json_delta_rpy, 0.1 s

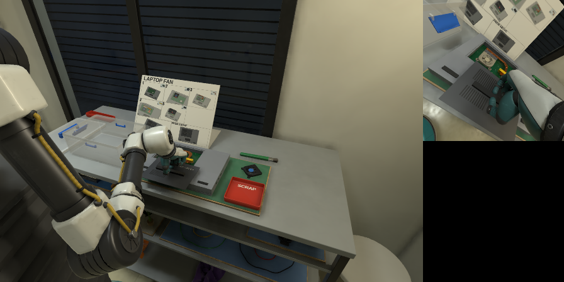R 360 -336 856, -5 7 -100, 97 -24 -7, 3, tips 18 34 107, 18 57 108, 6 45 62, -10 43 56, -22 42 50. Base. Camera -274 -514 1406, 84 3 -54, 5 -100 1

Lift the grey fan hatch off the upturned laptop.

{"arm": {"position": {"x": 0.9, "y": 0.6, "z": -1.5}, "rotation": {"roll": 0.4, "pitch": 0.4, "yaw": 0.3}, "grip": 0.00}}
